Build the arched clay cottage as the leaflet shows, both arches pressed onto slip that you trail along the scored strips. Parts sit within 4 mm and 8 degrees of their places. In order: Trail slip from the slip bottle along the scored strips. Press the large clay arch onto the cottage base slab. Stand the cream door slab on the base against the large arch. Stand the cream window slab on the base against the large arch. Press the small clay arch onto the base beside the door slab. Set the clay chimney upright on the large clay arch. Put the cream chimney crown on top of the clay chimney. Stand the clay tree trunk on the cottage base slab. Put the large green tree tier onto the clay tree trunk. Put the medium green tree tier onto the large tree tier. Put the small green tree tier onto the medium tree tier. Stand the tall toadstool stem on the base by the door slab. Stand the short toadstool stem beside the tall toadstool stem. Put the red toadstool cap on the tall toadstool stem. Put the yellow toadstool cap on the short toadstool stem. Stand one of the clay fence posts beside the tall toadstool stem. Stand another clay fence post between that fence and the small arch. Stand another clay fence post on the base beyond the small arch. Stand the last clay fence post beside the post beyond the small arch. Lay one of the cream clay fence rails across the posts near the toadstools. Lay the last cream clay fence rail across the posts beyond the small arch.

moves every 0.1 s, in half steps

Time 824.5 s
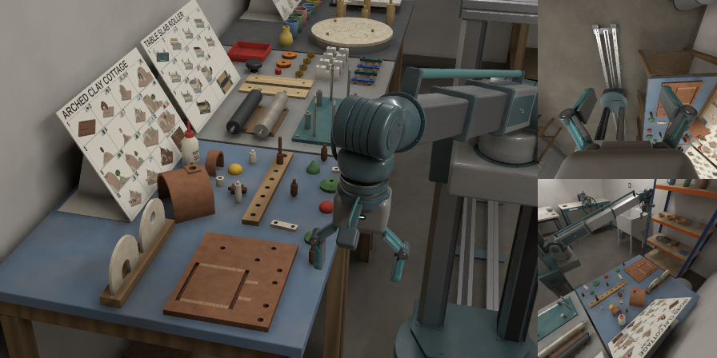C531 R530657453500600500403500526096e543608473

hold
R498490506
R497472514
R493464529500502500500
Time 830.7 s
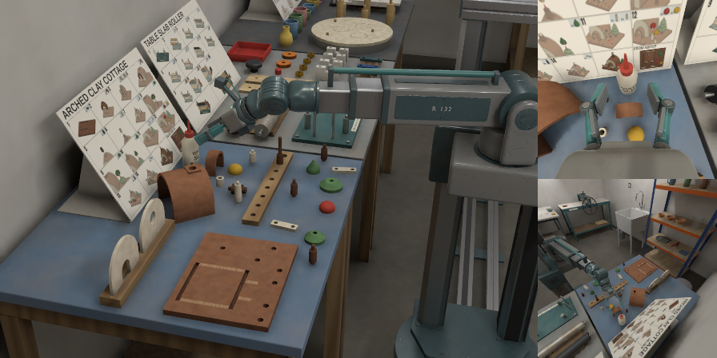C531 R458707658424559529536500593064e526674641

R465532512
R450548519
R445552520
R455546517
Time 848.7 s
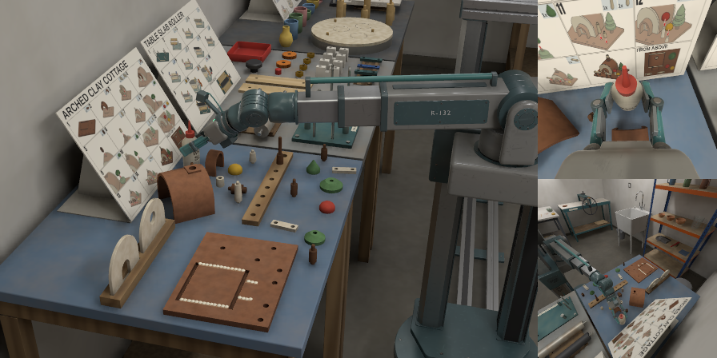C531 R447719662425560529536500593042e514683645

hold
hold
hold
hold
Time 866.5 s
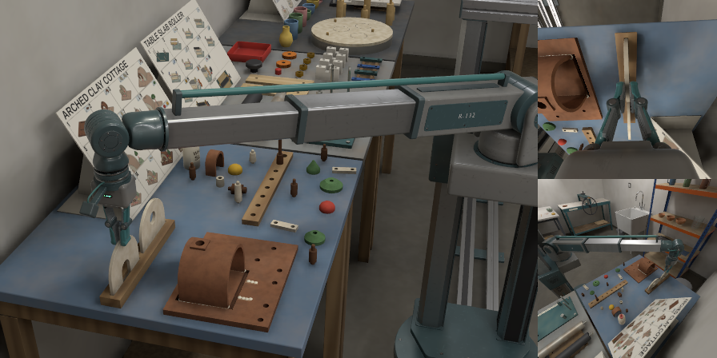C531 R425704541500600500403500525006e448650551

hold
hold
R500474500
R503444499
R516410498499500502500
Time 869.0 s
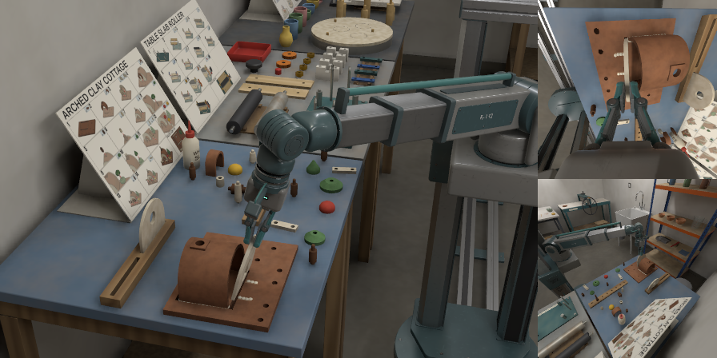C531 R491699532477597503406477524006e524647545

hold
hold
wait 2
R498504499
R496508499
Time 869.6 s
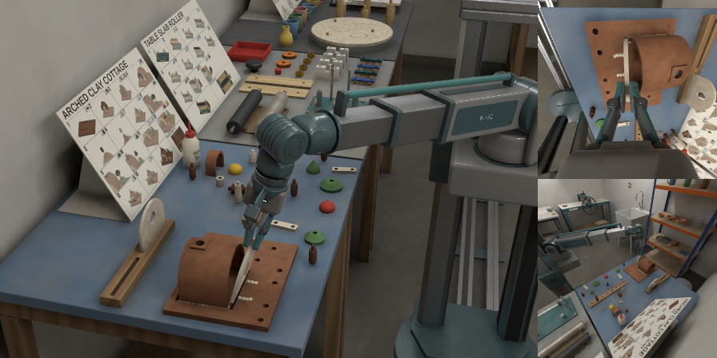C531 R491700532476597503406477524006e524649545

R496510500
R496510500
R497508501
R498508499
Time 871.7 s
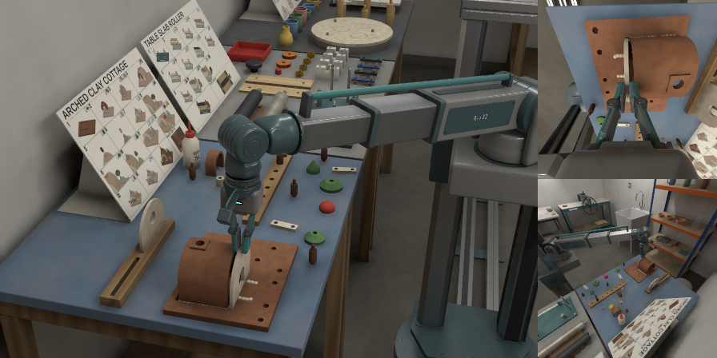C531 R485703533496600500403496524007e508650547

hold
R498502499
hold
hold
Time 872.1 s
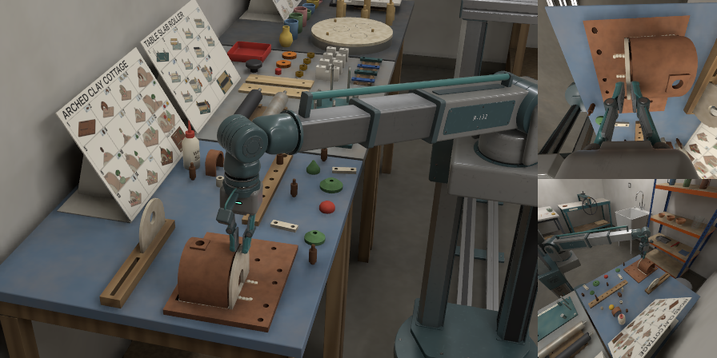C531 R485703533496600500403496524012e508650547

hold
hold
hold
R495476502
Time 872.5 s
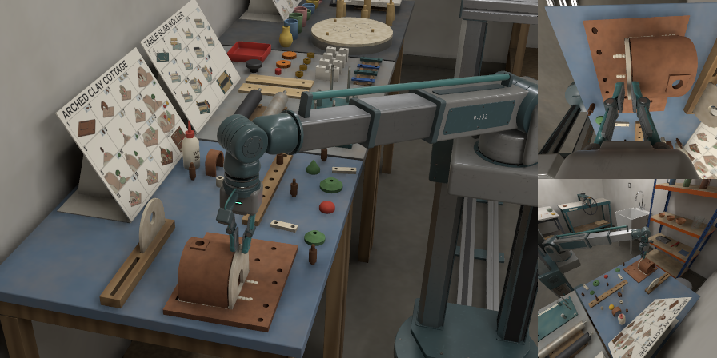C531 R485703533496600500403496524012e508650547

R488450510500500500513
R465432529
R439432552501500498500
R415450570
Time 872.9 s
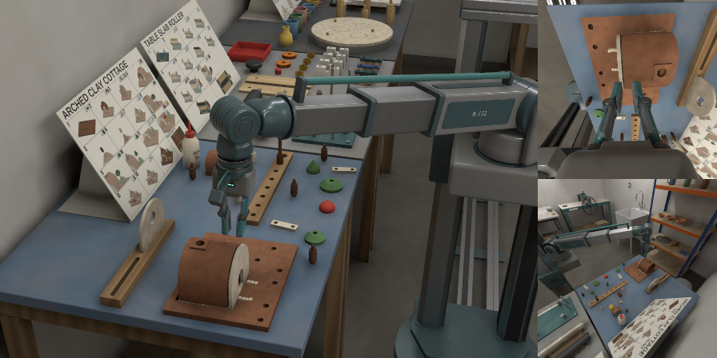C531 R480694537496600500403496524021e503642550

R402466582
R397478589499502497500
R395486590
R392488591501502498500
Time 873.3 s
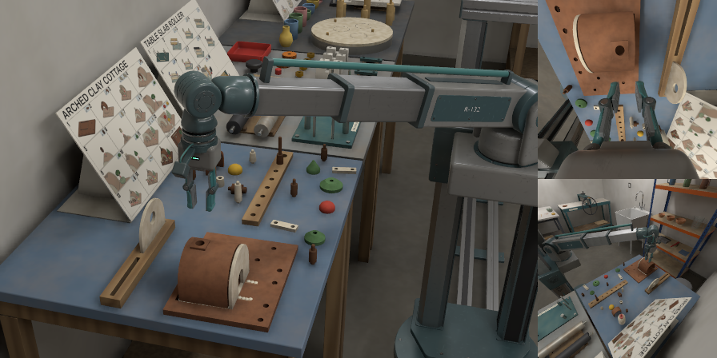C531 R463689551498600500403498525025e486637562

R392492591501500498500
R393496589501502498500
R396506586501502498500
R410522577501502498500
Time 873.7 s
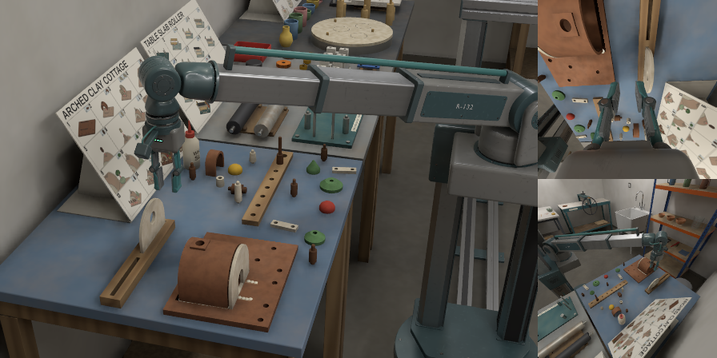C531 R445688567499600500403500525025e468636575

R429536563
R454542540
R475540520
R491528507
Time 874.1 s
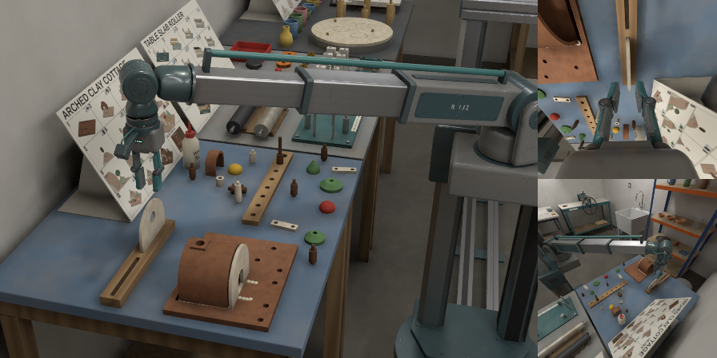C531 R435694575500600500403500526025e459642582

hold
hold
hold
hold
R499520502
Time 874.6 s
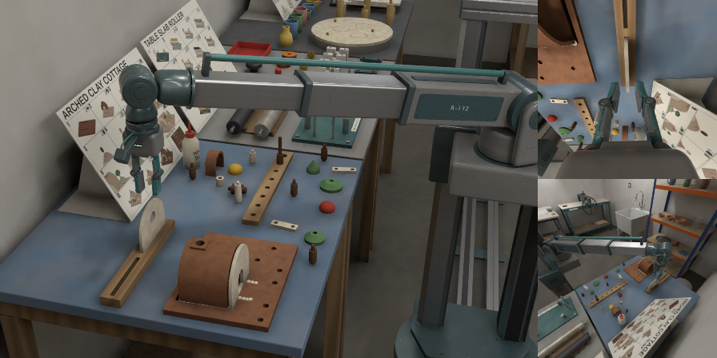C531 R435696575500600500403500526025e458643582

R499538502
R499546502
R499540502
R500526500
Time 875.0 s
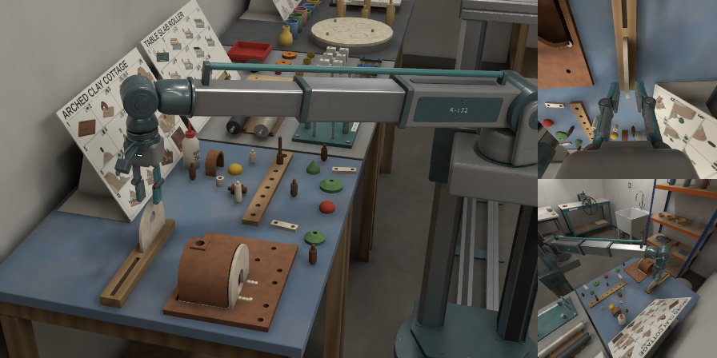C531 R435703576500600500403500526025e458649583

R500512500
R500504500
hold
R500500500500500500475
hold
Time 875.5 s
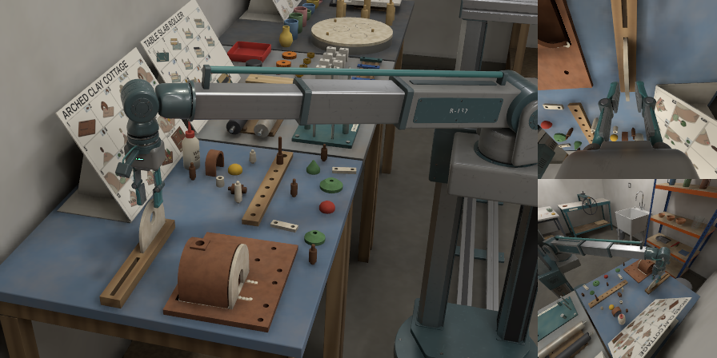C531 R435704576500600500403500526025e458651583

R500500500
hold
hold
hold
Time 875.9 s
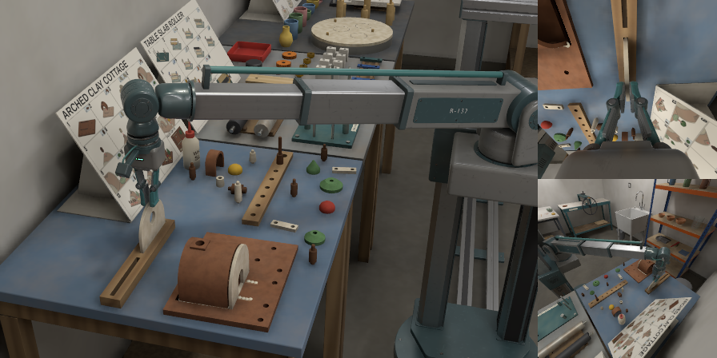C531 R435704576500600500403500526006e458651583

hold
hold
hold
hold
R500472500
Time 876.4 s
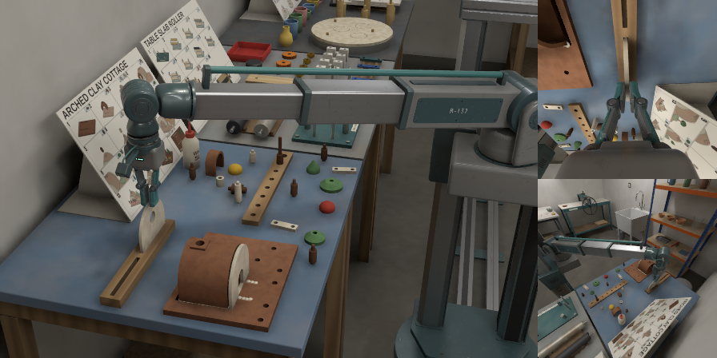C531 R435704576500600500403500526006e459651583

R501446496
R508422479498500495500
R518420458497498490500
R531440424495498485500
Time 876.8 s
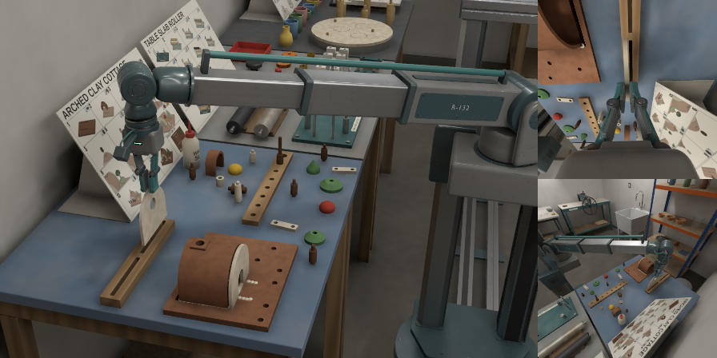C531 R436692572503600499403503525006e458641580

R542464396493498480500
R551492378492498477500
R552512376492498477500
R548532392493498480500
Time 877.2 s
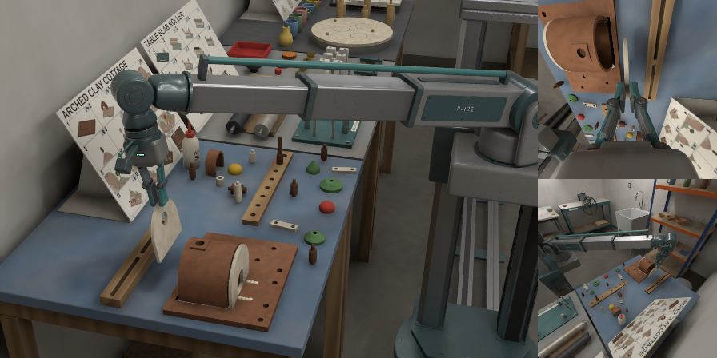C531 R445691552516599495404516524006e458639566

R542546413494498483500
R530550445
R519542469496498494500
R509526488
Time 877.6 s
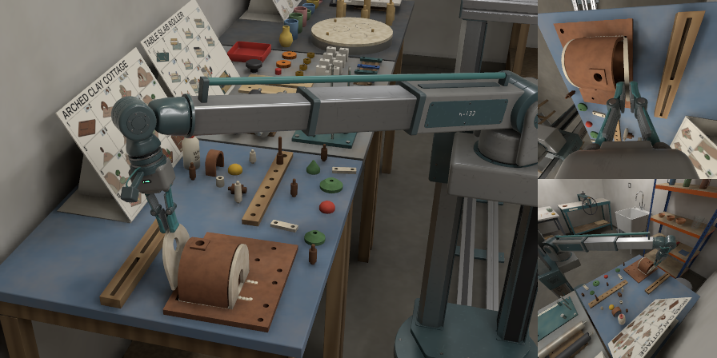C531 R450699542522597493405523522006e460646556

R503512497
hold
R500500500
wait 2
R503504499
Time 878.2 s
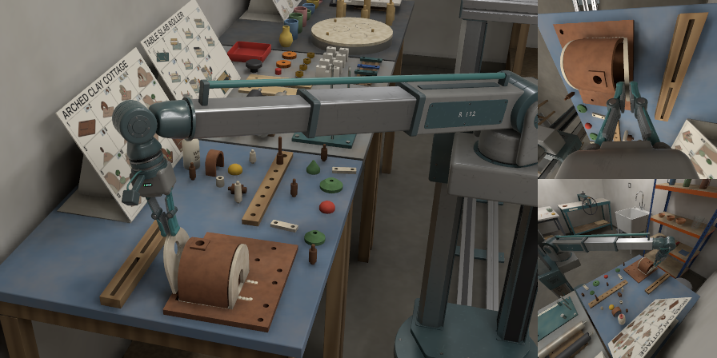C531 R450700542522597492405523522006e460648556

R507508498
R507510498
R507510498
R504508500
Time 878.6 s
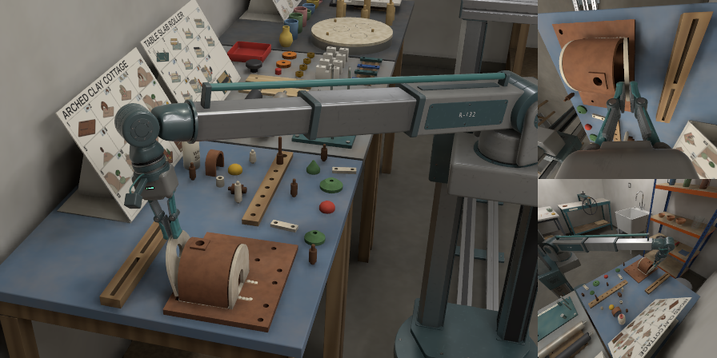C531 R451701542522597492405523522006e461649556

R503506499
R503506499
R502506501
R500504500501500498500
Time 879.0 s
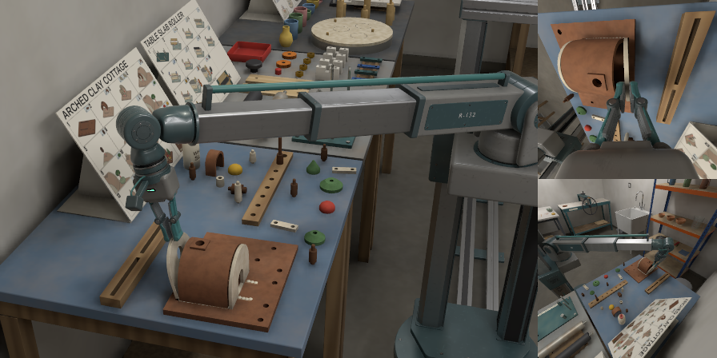C531 R451703542522597492405523522006e461650556

R499502502500500500500
R506500502502502505500
R515498501503502514500
R521498495507502520500
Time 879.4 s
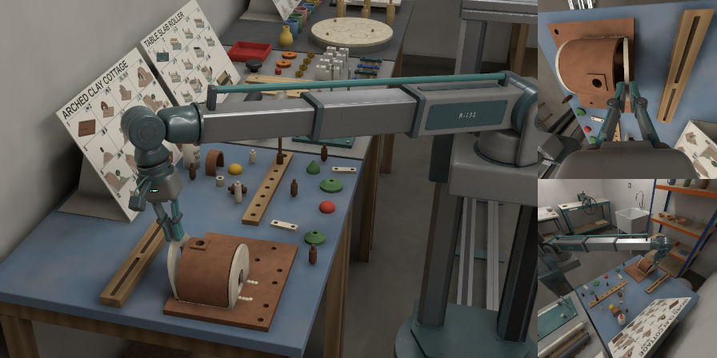C531 R452703542517598493404518523006e464650556

R523498492508500523500
R521500489511500521500
R519500490512500520500
R514500492508500514500
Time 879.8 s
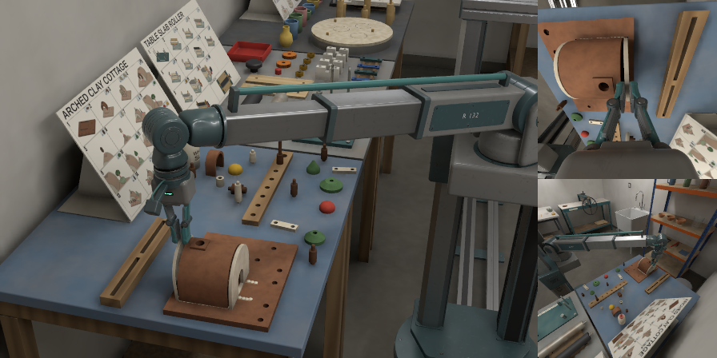C531 R456703540505600499403505524006e474650552

R508500497
hold
hold
R500500500500500500510
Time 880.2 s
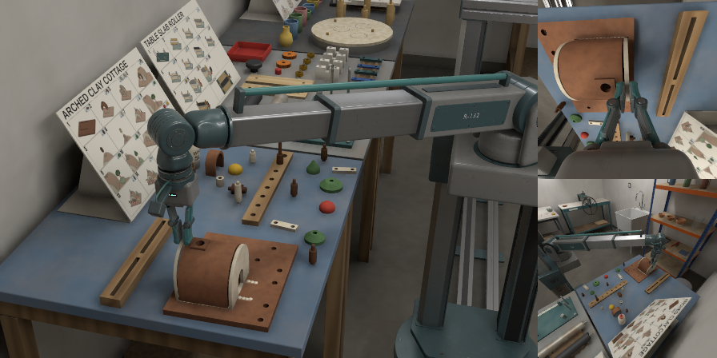C531 R456703540503600500403503524006e477650551

R500500500500500500506
hold
hold
hold
